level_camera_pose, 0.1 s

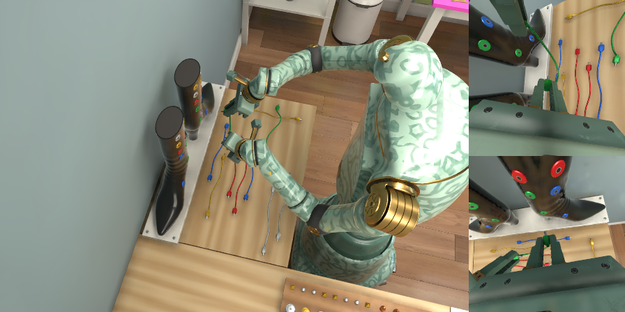R 0 1248 853, -55 83 8, 14 0 99, 14. L 3 1299 752, -38 74 55, 74 60 -31, 12. Base. Camera 1459, 1 88 48, 100 -2 0
R500812463445583508514500599014 L501825438462574555574560469012 B500500500

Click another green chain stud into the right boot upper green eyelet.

R497817466445583511520500598000 L497822435465577553591541500000
